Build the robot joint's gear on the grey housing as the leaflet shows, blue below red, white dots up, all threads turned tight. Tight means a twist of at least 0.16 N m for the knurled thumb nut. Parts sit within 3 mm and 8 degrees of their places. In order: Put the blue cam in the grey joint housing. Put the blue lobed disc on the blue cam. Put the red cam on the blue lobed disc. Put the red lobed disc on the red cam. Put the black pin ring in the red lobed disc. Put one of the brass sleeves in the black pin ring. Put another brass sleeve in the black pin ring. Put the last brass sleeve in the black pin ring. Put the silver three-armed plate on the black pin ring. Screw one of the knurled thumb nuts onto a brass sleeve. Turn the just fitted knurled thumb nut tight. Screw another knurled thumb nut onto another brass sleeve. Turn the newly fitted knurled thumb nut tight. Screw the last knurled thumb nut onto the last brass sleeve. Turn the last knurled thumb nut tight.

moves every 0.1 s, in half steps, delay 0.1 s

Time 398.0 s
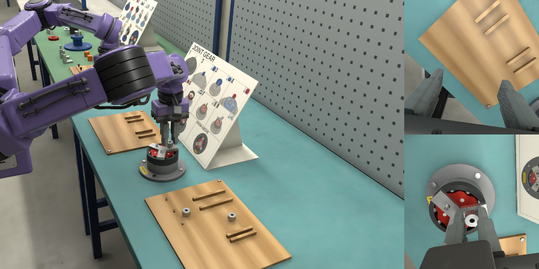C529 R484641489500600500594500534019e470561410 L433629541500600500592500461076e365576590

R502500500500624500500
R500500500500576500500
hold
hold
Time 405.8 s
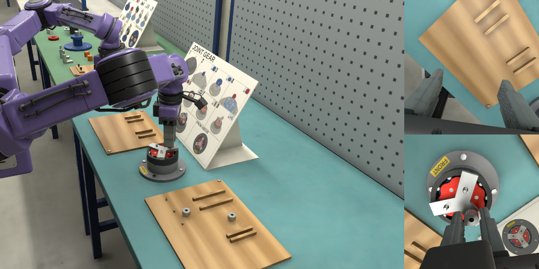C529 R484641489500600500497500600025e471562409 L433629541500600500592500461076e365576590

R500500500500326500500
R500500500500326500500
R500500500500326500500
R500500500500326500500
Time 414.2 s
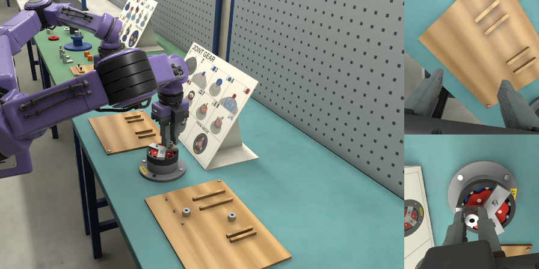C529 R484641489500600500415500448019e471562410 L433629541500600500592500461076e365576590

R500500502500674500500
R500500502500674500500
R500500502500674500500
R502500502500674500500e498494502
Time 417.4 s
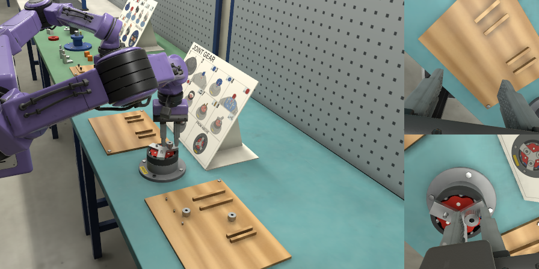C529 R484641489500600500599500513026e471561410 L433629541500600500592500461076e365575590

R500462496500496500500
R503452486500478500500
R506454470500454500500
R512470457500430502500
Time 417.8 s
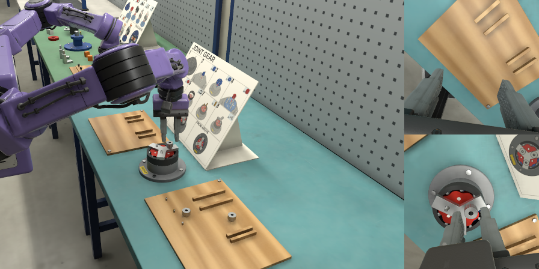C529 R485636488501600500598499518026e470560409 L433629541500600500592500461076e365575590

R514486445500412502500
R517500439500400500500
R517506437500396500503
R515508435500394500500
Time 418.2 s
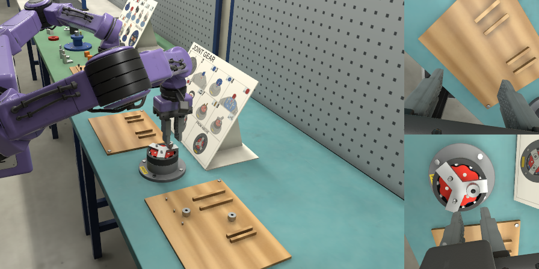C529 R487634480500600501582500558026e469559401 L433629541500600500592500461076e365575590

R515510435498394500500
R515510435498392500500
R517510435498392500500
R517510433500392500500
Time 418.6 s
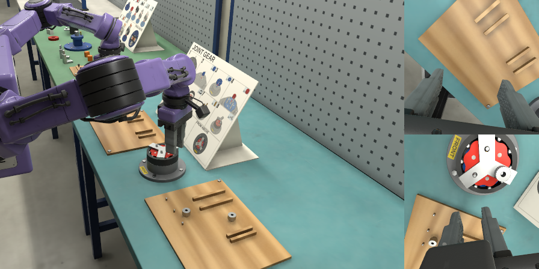C529 R489635471500600500539500592029e468560393 L433629541500600500592500461076e365575590

R515510433500394500500
R515510433500394500500
R515510433500394500500
R517508435500392500500
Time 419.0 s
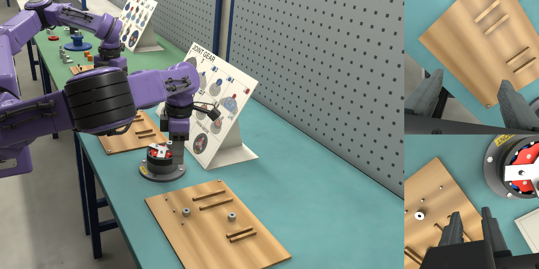C529 R492637462500600500492500600029e466562384 L433629541500600500592500461076e365575590

R517510435500392500500
R517508435500392500500
R517510435498392500500
R517510435498392500500
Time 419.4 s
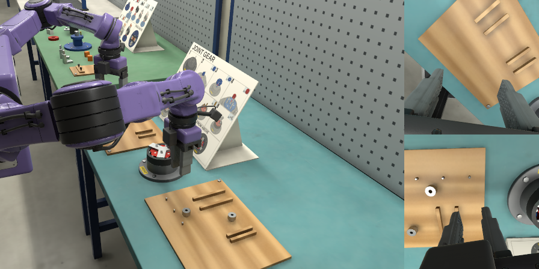C529 R494638451499600500435499576029e463564377 L433629541500600500592500461076e365575590

R517512435498392498500
R515514439500394500500
R513520443500394500500
R512532449500400500500
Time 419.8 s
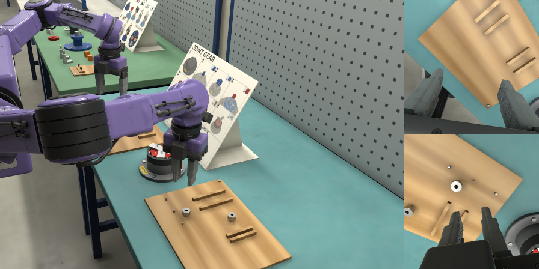C529 R497640441500600500405500530029e459566370 L433629541500600500592500461076e365575590

R512544455500408500500
R509554463500424500500
R506556472498440500500
R503542484498460500500
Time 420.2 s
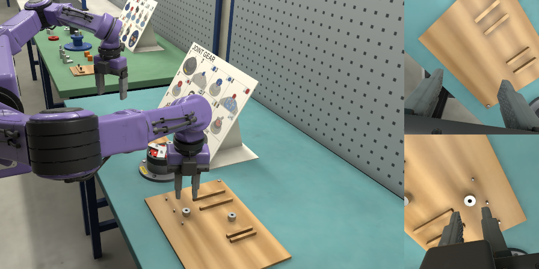C529 R499645435500600500401500489029e457570365 L433629541500600500592500461076e365575590

hold
R500510498
hold
hold
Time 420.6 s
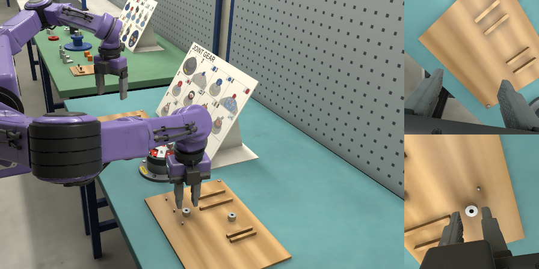C529 R499651433500600499404500471029e457571365 L433629541500600500592500461076e365575590

hold
R500510500
R500520500
R502528500
R502532500
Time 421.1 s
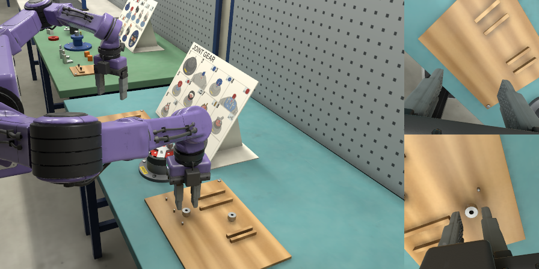C529 R499652433500600499404500471029e458571365 L433629541500600500592500461076e365575590

R500526498
R500518500
R500510500
hold
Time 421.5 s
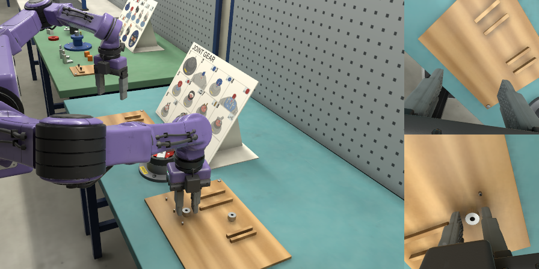C529 R499656433500600499404500472029e459572366 L433629541500600500592500461076e365575590

R500502500
R500500500500500500486
hold
hold
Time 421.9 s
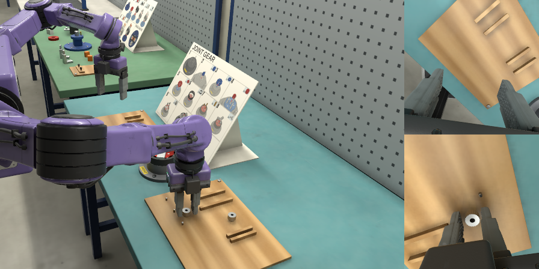C529 R499657433500600499404500472020e459572366 L433629541500600500592500461076e365575590

hold
hold
R500500500500500500490
hold
hold
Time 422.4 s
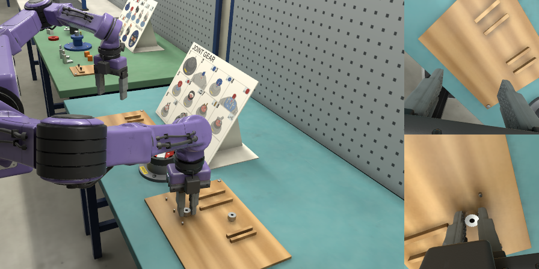C529 R499657433500600499404500472020e459572366 L433629541500600500592500461076e365575590

R500482500
R500462500500498500500
R500430500502484500500
R498406502500468500500
R493388511500448500500
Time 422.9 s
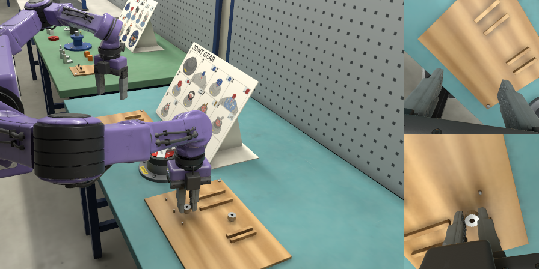C529 R499654433500600499404500471020e458572365 L433629541500600500592500461076e365575590

R486386527500432500500
R478408550500416500500
R468438574500404500500
R460466595500398500500
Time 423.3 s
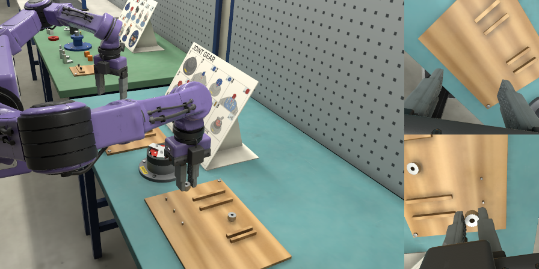C529 R498638435500600500415500448020e455566365 L433629541500600500592500461076e365575590

R453486609500394500500
R450494616500392500500
R446498620500392500500
R446500622500392502500
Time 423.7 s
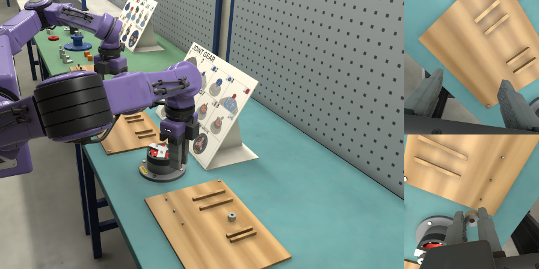C529 R492632451500600499459500409020e459559376 L433629541500600500592500461076e365575590

R446500622502392502500
R446502622502392502500
R448502622502392500500
R448502618502394500500
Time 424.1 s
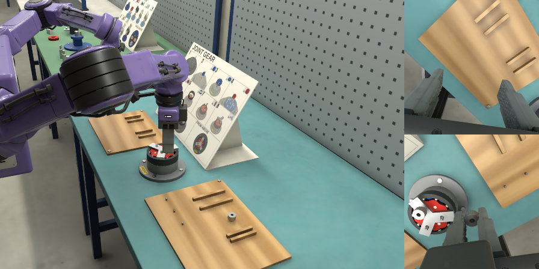C529 R485632466500600499506499400020e464555391 L433629541500600500592500461076e365575590

R451504610502402500500
R461516587502424500500
R473528560502448500500
R487534531502472500500
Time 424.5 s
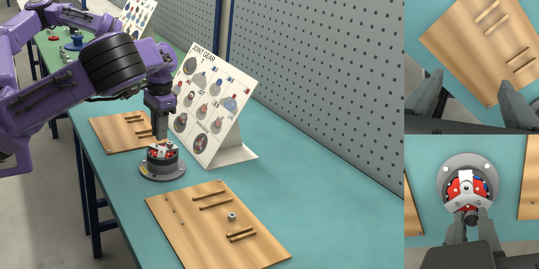C529 R478632484500600499557499418020e467554406 L433629541500600500592500461076e365575590

R495530514
R500520504
hold
hold
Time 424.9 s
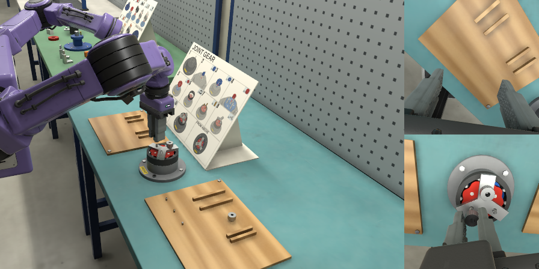C529 R475637489500600500570500428020e468556410 L433629541500600500592500461076e365575590

hold
hold
R498506500500482500500
R498512500500466500500
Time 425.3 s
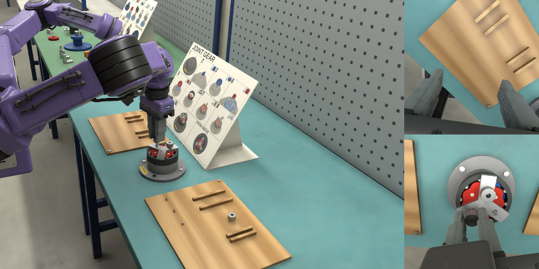C529 R475638489500600500570500429020e468556410 L433629541500600500592500461076e365575590

R498516500500466500500
R500516500500486500500
R500512500500540500500
R500508500500594500500
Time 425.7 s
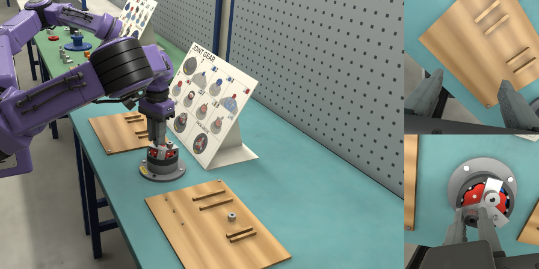C529 R475640489500600500579500439020e469557410 L433629541500600500592500461076e365575590

R500504500500638500500e496494506
R500502500500660500500
R500502500500670500500
R500502500500674500500
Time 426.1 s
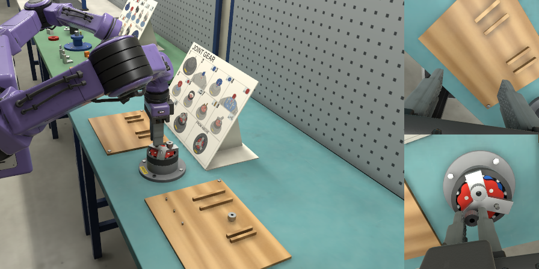C529 R475640489500600500525500403020e468557411 L433629541500600500592500461076e365576590

R500502500500674500500
R500502500500674500500
R500502500500674500500e496490504
R500502502500674500500
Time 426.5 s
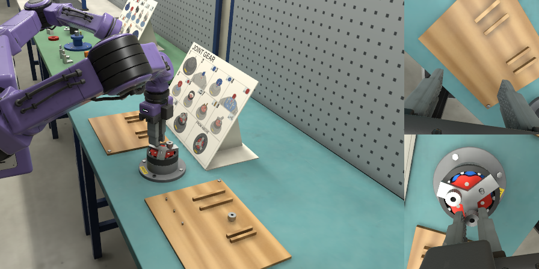C529 R475640489500600499440500420020e468556411 L433629541500600500592500461076e365576590

R500502502500674500500
R500502502500674500500
R500502502500674500500
R500502502500674500500e492488503
